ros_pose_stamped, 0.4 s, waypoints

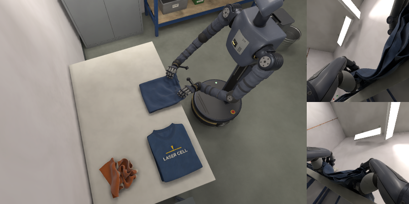R 546 -89 836, 62 76 -18, 12 14 98, 15, tips 15 33 123, 21 63 125, 4 64 125, -12 63 122, -28 65 109. L 543 74 836, 93 31 -18, -18 -6 -98, 15, tips 15 -34 123, 21 -63 125, 4 -65 125, -12 -63 122, -28 -65 110. Base. Camera 902 661 2113, -11 -42 -90, -95 32 -4
right_pose: {position: {x: 0.5458, y: -0.0894, z: 0.8359}, orientation: {x: 0.259, y: 0.724, z: 0.602, w: 0.215}}
right_gripper: {position: 0.0150}
right_thumb: {thumb_x: 0.0155, thumb_y: 0.0335, thumb_z: 0.1228}
right_index: {index_x: 0.0206, index_y: 0.0633, index_z: 0.1246}
right_middle: {middle_x: 0.0041, middle_y: 0.0638, middle_z: 0.1247}
right_ring: {ring_x: -0.0125, ring_y: 0.0627, ring_z: 0.1216}
right_little: {little_x: -0.0280, little_y: 0.0646, little_z: 0.1094}
left_pose: {position: {x: 0.5434, y: 0.0736, z: 0.8357}, orientation: {x: -0.624, y: 0.451, z: -0.372, w: 0.519}}
left_gripper: {position: 0.0147}
left_thumb: {thumb_x: 0.0154, thumb_y: -0.0340, thumb_z: 0.1229}
left_index: {index_x: 0.0211, index_y: -0.0625, index_z: 0.1246}
left_middle: {middle_x: 0.0044, middle_y: -0.0649, middle_z: 0.1247}
left_ring: {ring_x: -0.0124, ring_y: -0.0628, ring_z: 0.1216}
left_little: {little_x: -0.0278, little_y: -0.0646, little_z: 0.1095}
base: {forward: 0.0000, left: 0.0000, turn_left: 0.000}

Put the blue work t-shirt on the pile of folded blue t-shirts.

right_pose: {position: {x: 0.5460, y: -0.0906, z: 0.8333}, orientation: {x: 0.261, y: 0.728, z: 0.597, w: 0.213}}
right_gripper: {position: 0.0081}
right_thumb: {thumb_x: 0.0152, thumb_y: 0.0351, thumb_z: 0.1241}
right_index: {index_x: 0.0206, index_y: 0.0580, index_z: 0.1253}
right_middle: {middle_x: 0.0041, middle_y: 0.0569, middle_z: 0.1253}
right_ring: {ring_x: -0.0125, ring_y: 0.0574, ring_z: 0.1216}
right_little: {little_x: -0.0278, little_y: 0.0591, little_z: 0.1094}
left_pose: {position: {x: 0.5433, y: 0.0742, z: 0.8337}, orientation: {x: -0.625, y: 0.451, z: -0.371, w: 0.518}}
left_gripper: {position: 0.0083}
left_thumb: {thumb_x: 0.0150, thumb_y: -0.0356, thumb_z: 0.1241}
left_index: {index_x: 0.0211, index_y: -0.0575, index_z: 0.1253}
left_middle: {middle_x: 0.0044, middle_y: -0.0584, middle_z: 0.1253}
left_ring: {ring_x: -0.0124, ring_y: -0.0573, ring_z: 0.1217}
left_little: {little_x: -0.0278, little_y: -0.0593, little_z: 0.1095}
base: {forward: 0.0001, left: 0.0000, turn_left: -0.001}
